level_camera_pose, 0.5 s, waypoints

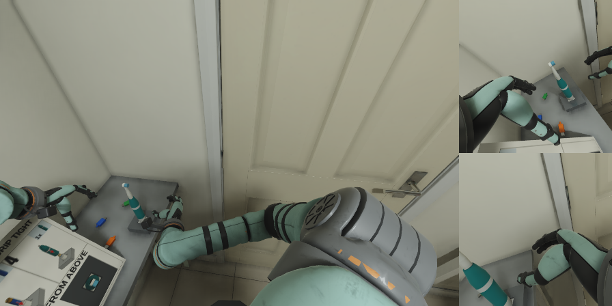R -223 548 375, -76 43 50, 55 0 84, 52, tips 13 7 104, 18 71 105, 4 72 105. L -388 443 287, 17 99 2, 12 0 -99, 81, tips 13 10 103, 20 -89 104, 5 -89 105. Base. Camera 677, 0 64 77, 100 -1 0
R444637344424543550555500584052t500500500i500500500m500500500 L403611322517599502512500401081t500500500i500500500m500500500 B500500500

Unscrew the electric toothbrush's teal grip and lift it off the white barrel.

R429637336441544567575500566037t500504500i500496500m500496500
